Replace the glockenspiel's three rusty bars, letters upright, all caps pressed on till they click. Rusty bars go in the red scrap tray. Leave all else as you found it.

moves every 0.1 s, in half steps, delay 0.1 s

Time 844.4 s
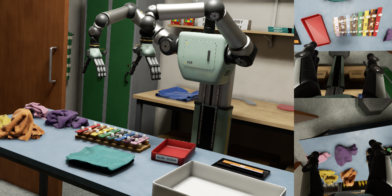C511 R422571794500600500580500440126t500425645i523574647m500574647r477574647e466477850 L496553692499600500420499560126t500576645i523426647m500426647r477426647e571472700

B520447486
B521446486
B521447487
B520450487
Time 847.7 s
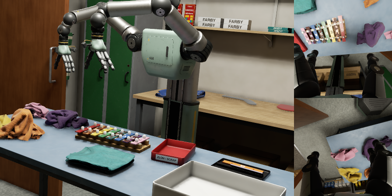C511 R373572824501600500574499433126t500425645i523584642m500574647r477584642e423477876 L438553717500600500426500567126t500576645i523397629m500426647r477397629e515472718

Ri500512491r500512491
hold
hold
Rt500502500m500499500 L516512490500486500500t500499500m500502500
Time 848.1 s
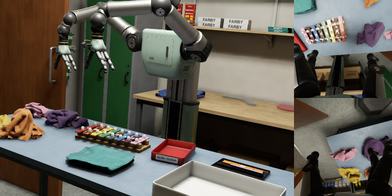C511 R373572824501600500574499433126t500424645i523602630m500574647r477602630e423477876 L438553717500600500426500567126t500576645i523397629m500426647r477397629e515472718

Rt500505500m500495500 L528528478500470500500t500495500m500505500e513510470
L543548464502454499500t500492500m500508500e526516451
Rt500504500m500496500 L556562454502442499500t500490500m500510500
Rt500504500m500496500 L562570447502432499500t500490500m500510500
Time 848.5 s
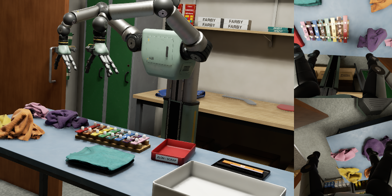C511 R373572824501600500574499433123t500428645i523602629m500569647r477602629e423477876 L442559713500600500414500550122t500571645i523397629m500431647r477397629e518474711

Rt500504500m500496500 L564574445502428499500t500491500m500511500
Rm500496500 L564574447500428500500t500492500m500511500
Rt500503500m500496500 L564572447499428498500t500494500m500511500
Rt500503500m500496500 L564572447501426497500t500494500m500511500
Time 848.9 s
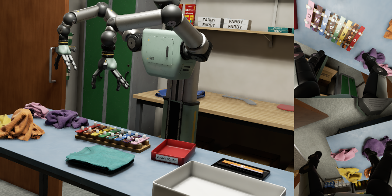C511 R373572824501600500574499433113t500433645i523602629m500564647r477602629e423477876 L457577699500600501400500494096t500559646i523397629m500446647r477397629e531487691

Rm500496500 L564574447501428497500t500494499m500511500
Rt500503499m500496499 L566574444501428497500t500493499m500511500
Rt500503499m500496499 L566574444501428497500t500492499m500512500e546552461
Rt500503500m500496500 L564574445501426497500t500491500m500512500e546548468
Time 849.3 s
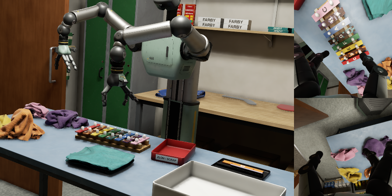C511 R373572824501600500574499433106t500436645i523602629m500560647r477602629e423477876 L468591689501600503414502448079t500554645i523397629m500457647r477397629e539496682

Rt500503500m500495500 L562572447499428498500t500491500m500512500
Rt500504500m500494500 L561568448499432496500t500491500m500512500
Rt500504500 L555562452501438497500t500491500m500512500
Rt500504500m500495500 L542548463501452497500t500491500m500506500
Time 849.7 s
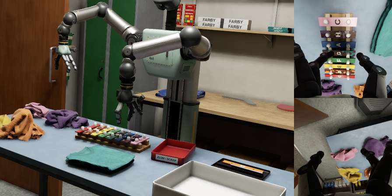C511 R373572824501600500574499433095t500440645i523602629m500553646r477602629e423477876 L483609675501600504458504409053t500544645i523397629m500472647r477397629e552510675

Rt500504500m500495500 L530532477499468498500t500490500m500506500
Rt500504500m500494500 L515514489500484500500t500489500
Rt500504500m500495500 Lt500488500
Rt500504500m500495500 Lt500488500
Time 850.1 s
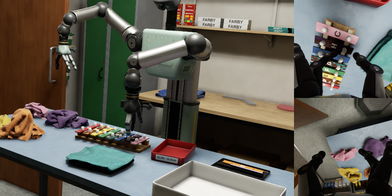C511 R373572824501600500574499433086t500444645i523602629m500547646r477602629e423477876 L488615671501600505478505403036t500533645i523397629m500479647r477397629e555513673

Rt500505500m500495500 Lt500495499m500508498
Rt500505500m500495500 L503498501t500484494i500503503m500526488r500503503
Rt500505500m500495500 Lt500498500i500501500m500499500r500501500
R504496501t500505500m500495500 Lt500498501i500500499r500500499
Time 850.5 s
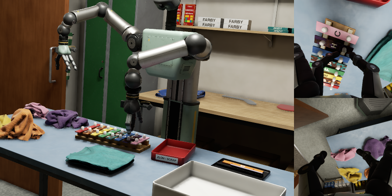C511 R373572824501600500574499433077t500448645i523602629m500543646r477602629e423477876 L488615671501600505478505403018t500524644i523398629m500488644r477398629e555513673

R507496502t500505500m500495500 Li500498498r500498498
Rt500504500m500495500
Rt500504500m500495500
Rt500504500m500495500
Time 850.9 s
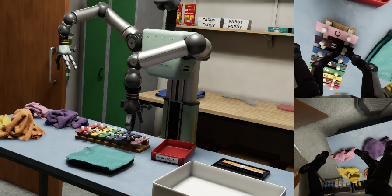C511 R373572824501600500574499433067t500453645i523602629m500537646r477602629e423477877 L488615671501600505478505403023t500522645i523397629m500481646r477397629e555513673

Rt500504500m500495500
Rt500505500m500495500
Rt500505500m500495500
R503500501497500499500t500505500m500495500
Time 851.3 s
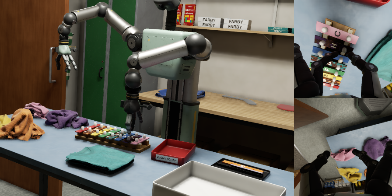C511 R373572824501600500574499433057t500456645i523602629m500532646r477602629e423477877 L488615671501600505478505403024t500522645i523397629m500480647r477397629e555513673

R501504504495502497500t500505500m500495500
R501508504491502497500t500505500m500495500
R501512502488502496500t500505500m500495500
R501518502485502494500t500505500m500495500
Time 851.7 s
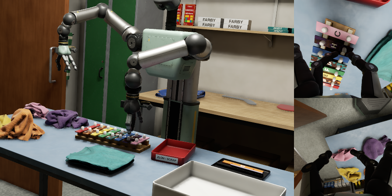C511 R373573825502600496574495433047t500462645i523602629m500526646r477602629e423479879 L488615671501600505478505403024t500522645i523397629m500480647r477397629e555513673

R501522502483502493500t500505500m500495500
R502526499480502492500t500505500m500495500
R502530493477500493500t500505500m500495500
R504536486474500492500t500505500m500495500
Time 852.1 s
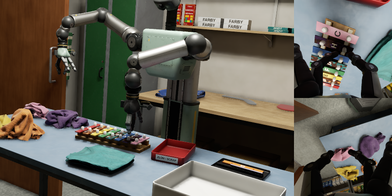C511 R372579824508598481572481433035t500467645i523602629m500520646r477602629e422490887 L488615671501600505478505403024t500522645i523397629m500480647r477397629e555513673

R508542478472498491500t500505500m500495500
R511546469469496489500t500505500m500495500e489576523
R512548456467494490500t500505500m500495500e484590516
R515550444467494490500t500505500m500495500e484592508
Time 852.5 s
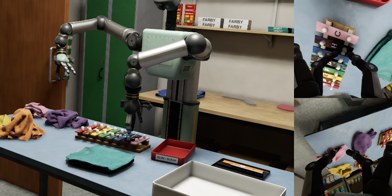C511 R374588818516590460571461441024t500473645i523602629m500514647r477602629e420506892 L488615671501600505478505403024t500522645i523397629m500480647r477397629e555513673

R521550430465492491500t500505500m500495500e484594495
R528550415463488489500t500505500m500495500e478600486
R531544399461484492500t500505500m500495500
R536538387462482494500t500505500m500495500e476594460
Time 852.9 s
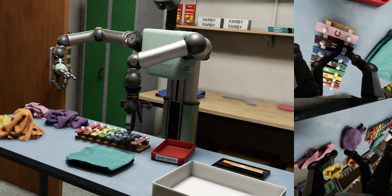C511 R378599801527575440571442460013t500478645i523602629m500509647r477602629e416526890 L488615671501600505478505403024t500522645i523397629m500480647r477397629e555513673

R546530373462480494500t500505500m500496500e471592444
R555520361463476496500t500505500e472588429
R565514356465474497500t500505500e469576415
R579508351468470500500t500505500e471566402
